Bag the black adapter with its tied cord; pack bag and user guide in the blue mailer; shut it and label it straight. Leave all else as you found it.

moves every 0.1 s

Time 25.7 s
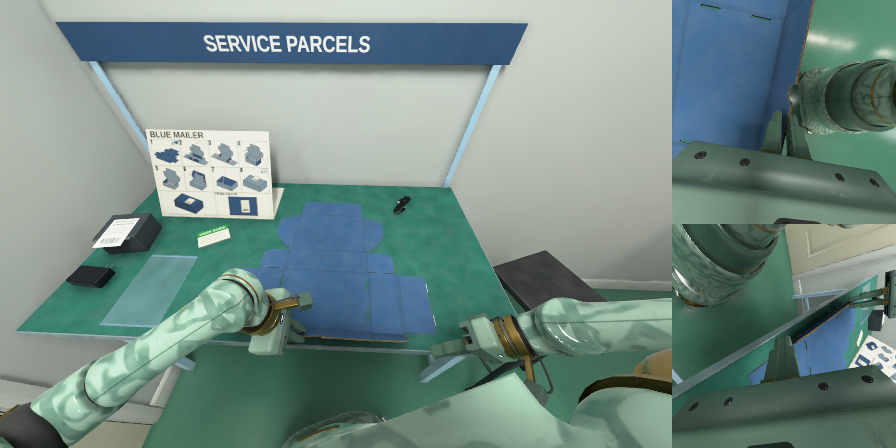C547 R550630283429571502429429503000e635538265 L482633292539592504495507400008e403599249 E485546

R499500503 L500501503500500500500
L499502500
hold
hold
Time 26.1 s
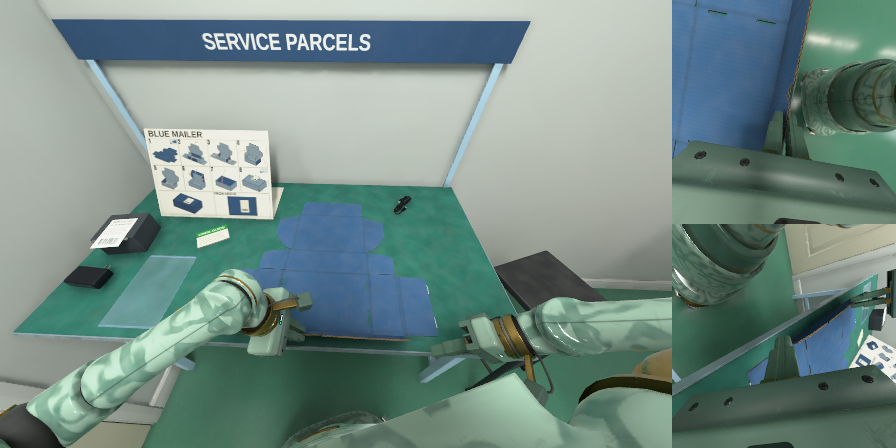C547 R550630283430571502429429503000e635538264 L482632292539592508494511401006e402598248 E485546

hold
L499504499
hold
R500500500 L499502500
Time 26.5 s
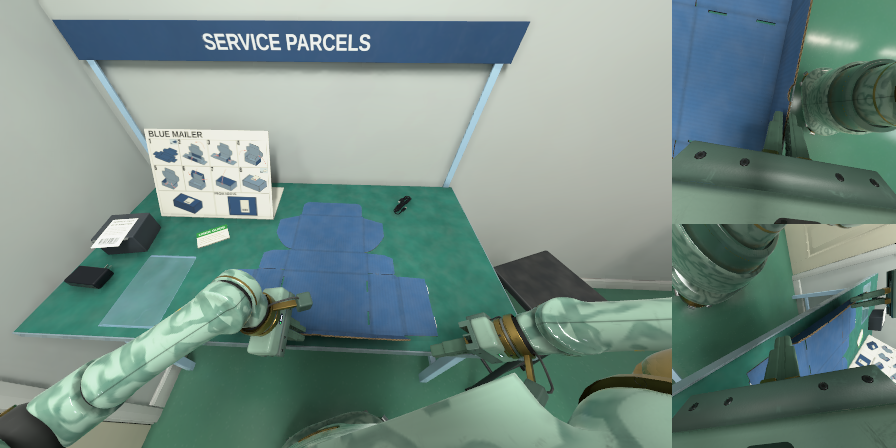C547 R550630283430571502429429503000e635538264 L482632292539592508494511401006e402598248 E485546

hold
L500502499
L500503498497499501510
L498503500500499501504
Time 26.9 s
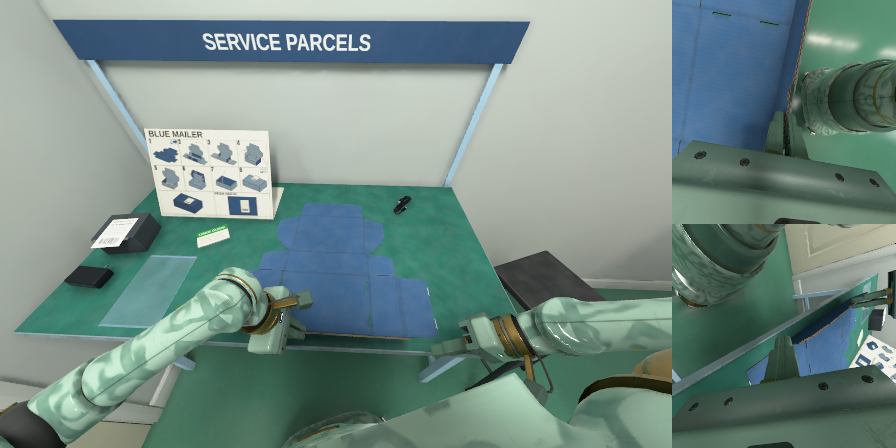C547 R550630283430571502429430503000e635538264 L483631292539592509494512401004e402598248 E485546

L495502502505499500509
L492502504510500501500
L491501505511500501500
L493503506510499501500
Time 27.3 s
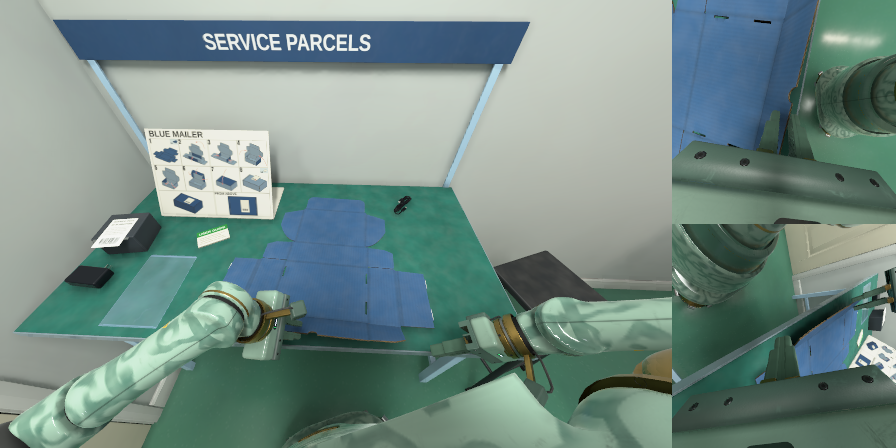C547 R550630283430571502429430503000e635538264 L480631294539590521494525403013e400599243 E485546

L497509504509499500500
L499514503508500500500
L500515502507500500500
L500512501505500500500e503507486
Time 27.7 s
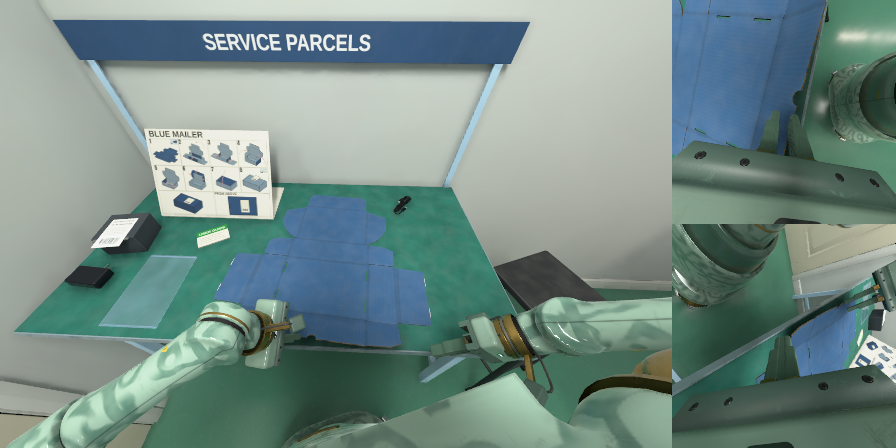C547 R550630283430571502429430503000e635538264 L480636295539586532495537407013e400602237 E485546

hold
hold
L500500501500500500495
hold
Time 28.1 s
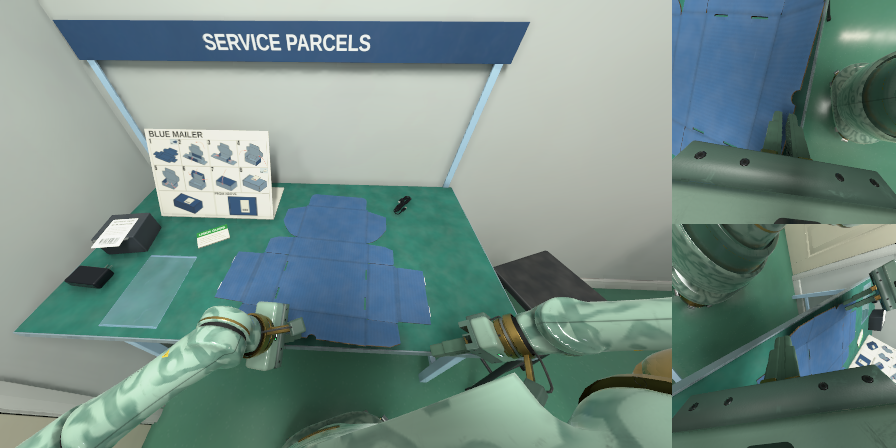C547 R550630283430571502429430503000e635538264 L479637295539586533495538408007e400603235 E485546

hold
L500500500500500500493
hold
hold
hold
